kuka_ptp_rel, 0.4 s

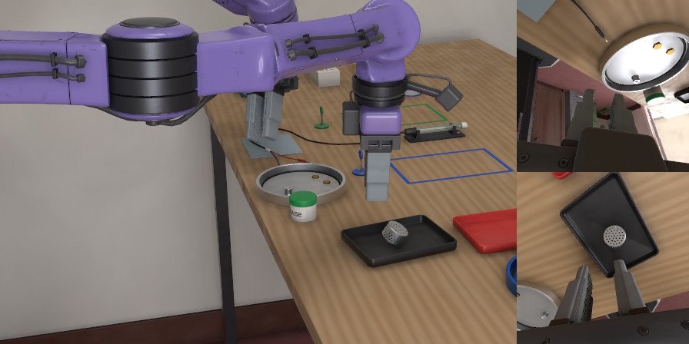R joints 88 28 87 59 64 100 19, 642 -194 82, 0 7 -100, -32 -94 -7, 28. L joints 109 18 40 67 8 -75 69, 561 84 75, -25 -50 -83, 62 -74 26, 22. Torso joints 713. Camera 240 -1170 534, 22 90 -38, 97 -26 -4

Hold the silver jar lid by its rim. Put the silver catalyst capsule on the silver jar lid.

R: PTP_REL {A1 0.06, A2 -0.55, A3 -0.24, A4 -4.93, A5 1.56, A6 -0.15, A7 -8.51}
L: PTP_REL {A1 -0.49, A2 -0.46, A3 0.02, A4 -0.44, A5 0.03, A6 0.29, A7 -0.17}
